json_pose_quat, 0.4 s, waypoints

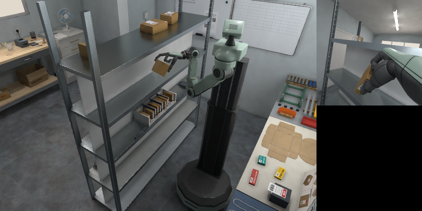R 158 -444 637, 66 -28 -69, 27 -78 57, 70, tips 16 7 152, 27 50 77, 3 141 148, -13 45 71. Base. Camera 1554 440 1440, -67 -45 -58, -56 83 1
{"arm": {"position": [0.158, -0.444, 0.637], "rotation": [0.237, 0.890, 0.234, 0.311], "gripper": 0.070, "thumb": [0.016, 0.007, 0.152], "index": [0.027, 0.050, 0.077], "middle": [0.003, 0.141, 0.148], "ring": [-0.013, 0.045, 0.071]}, "base": [0.000, 0.000, 0.000]}

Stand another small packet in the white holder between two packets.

{"arm": {"position": [0.159, -0.447, 0.492], "rotation": [0.176, 0.934, 0.188, 0.249], "gripper": 0.055, "thumb": [0.015, 0.018, 0.153], "index": [0.027, 0.050, 0.078], "middle": [0.005, 0.129, 0.151]}}
